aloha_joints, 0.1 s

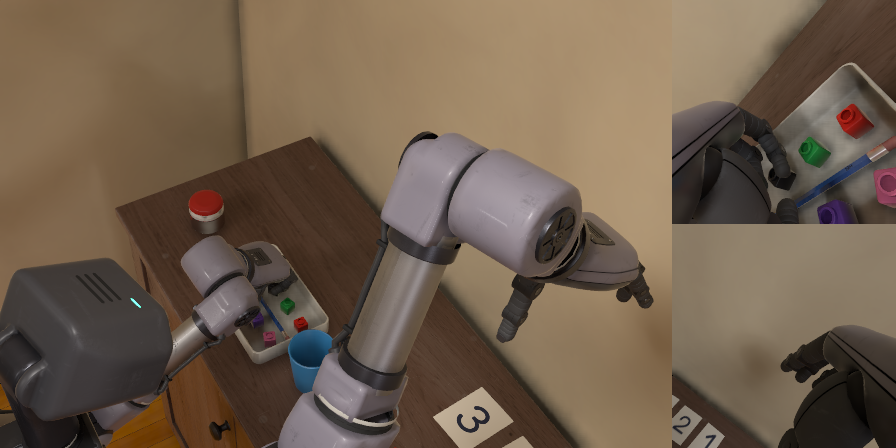R joints 122 -14 27 3 -111 11, 604 -106 588, 1 2 -100, 100 9 1, 96, tips 15 -12 123, 26 105 124, 5 106 125, -16 106 122, -40 102 103. L joints 24 20 102 2 -88 3, 565 440 27, 0 26 -97, -99 -15 -4, 8, tips 16 -30 109, 22 -63 110, 5 -43 74, -11 -40 66, -27 -38 60. Torso joints 463. Base. Camera 145 -460 1257, 36 58 -73, 86 -50 2
[0.418, 0.350, 1.784, 0.036, -1.542, 0.051, 0.09, 0.016, -0.030, 0.109, 0.022, -0.063, 0.110, 0.005, -0.043, 0.074, -0.011, -0.040, 0.066, -0.027, -0.038, 0.060, 2.135, -0.239, 0.470, 0.047, -1.933, 0.191, 1.00, 0.015, -0.012, 0.123, 0.026, 0.105, 0.124, 0.005, 0.106, 0.125, -0.016, 0.106, 0.122, -0.040, 0.102, 0.103, 0.463, 0.000, 0.000, 0.000]

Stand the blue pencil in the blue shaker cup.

[0.408, 0.348, 1.778, 0.034, -1.525, 0.054, 0.09, 0.016, -0.030, 0.109, 0.023, -0.063, 0.110, 0.005, -0.043, 0.074, -0.011, -0.041, 0.066, -0.027, -0.038, 0.060, 2.135, -0.239, 0.470, 0.047, -1.934, 0.191, 1.00, 0.015, -0.012, 0.123, 0.026, 0.105, 0.124, 0.005, 0.106, 0.125, -0.016, 0.106, 0.122, -0.040, 0.102, 0.103, 0.463, 0.000, 0.000, 0.000]
